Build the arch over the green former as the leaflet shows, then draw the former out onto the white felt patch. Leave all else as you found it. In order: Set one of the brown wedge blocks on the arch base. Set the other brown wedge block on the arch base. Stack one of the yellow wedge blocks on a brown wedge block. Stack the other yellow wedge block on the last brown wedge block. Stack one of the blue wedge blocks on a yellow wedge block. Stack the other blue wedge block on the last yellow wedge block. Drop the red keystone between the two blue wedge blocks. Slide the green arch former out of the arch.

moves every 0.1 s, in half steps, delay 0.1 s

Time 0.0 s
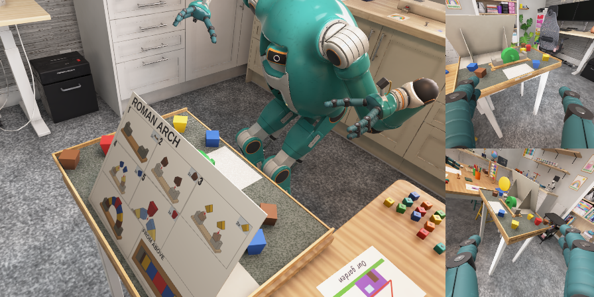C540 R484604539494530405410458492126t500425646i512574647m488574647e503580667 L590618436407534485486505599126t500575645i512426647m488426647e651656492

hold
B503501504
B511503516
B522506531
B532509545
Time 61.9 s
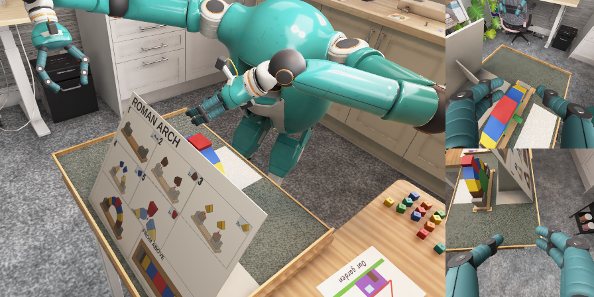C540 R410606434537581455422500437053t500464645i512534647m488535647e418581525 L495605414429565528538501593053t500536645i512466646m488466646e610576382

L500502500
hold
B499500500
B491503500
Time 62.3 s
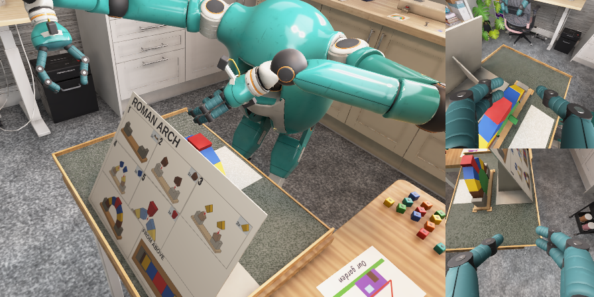C540 R410606434537581455422500437053t500464645i512534647m488535647e418581525 L496605416428564527535500593053t500536645i512466646m488466646e611576383

B478507500
B464512499
B453516499
B448518499
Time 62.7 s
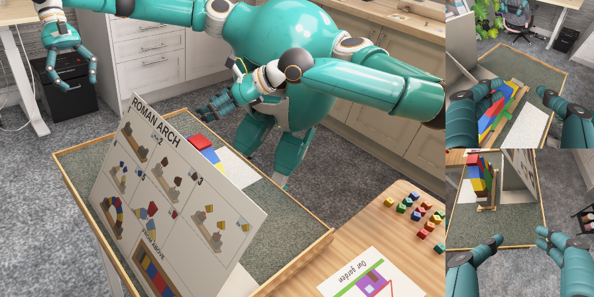C540 R417607439537581455422501437053t500464645i512534647m488535647e426581530 L502606421428564527536500593053t500536645i512466646m488466646e617576388

B449518500
B456515500
B467511500
B481506500
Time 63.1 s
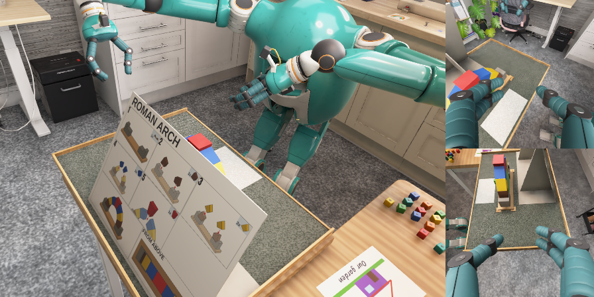C540 R437606453536581455422500437053t500464645i512534647m488535647e445581544 L522605435428564527536501593053t500536645i512466646m488466646e636576401

hold
hold
hold
hold
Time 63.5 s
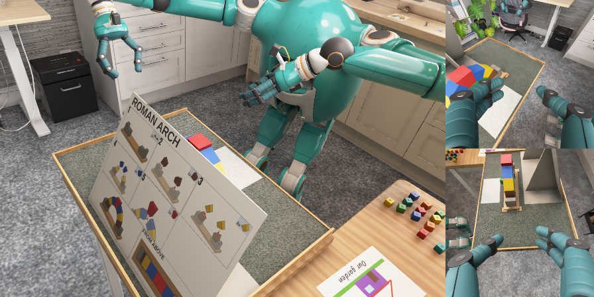C540 R440606455536581455422500437053t500464645i512534647m488535647e449581547 L526605437428564527536500593053t500536645i512466646m488466646e640576404

hold
hold
hold
L493514489500486498500t500497500i500503500m500503500
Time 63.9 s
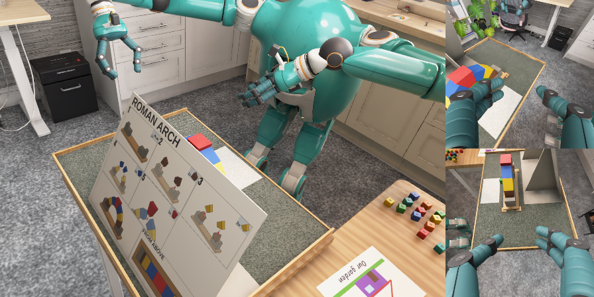C540 R440606455537581455422500437053t500464645i512534647m488535647e448581547 L526605437428564527536500593053t500536645i512466646m488466646e640576404

L489526476500472496500t500496500i500505500m500505500
L484536468501460494500
L479546461501452492500t500496500i500504500m500504500
L477554459501448494500t500498500i500501500m500501500
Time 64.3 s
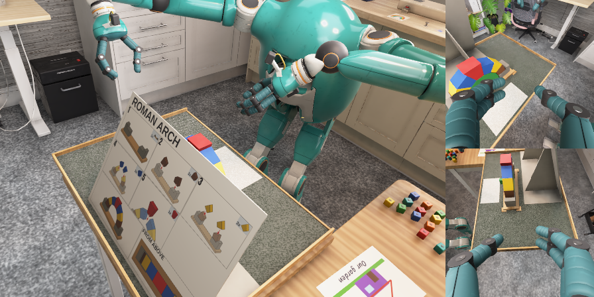C540 R440606455537581455422500437053t500464645i512534647m488535647e449581547 L523610433426566514518499598046t500533645i512469646m488469646e638575404

L475558459501446494500t500493499i500505499m500505499
L474562463501446494500t500499500i500501500m500501500
L472562466500446496500t500493499i500506499m500506499
L469562470500446498500t500501501i500499501m500499501e420540498
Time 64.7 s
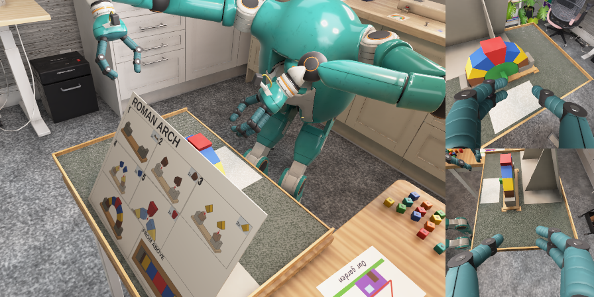C540 R440606455537581455422500437053t500464645i512534647m488535647e449581547 L518623423430569486479499598038t500528644i512473646m488473646e628581402

L469558474500448498500e413538505
L470546478500454498500e425534507
L476536483498464498500
L487520490498480498500t500501500
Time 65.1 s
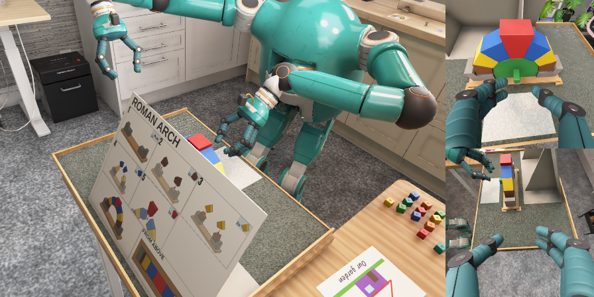C540 R440606455537581455422500437053t500464645i512534647m488535647e449581547 L511634417441571461445499583039t500528645i512472647m488472647e611589402

hold
hold
hold
L489512491t500496500i500505500m500505500
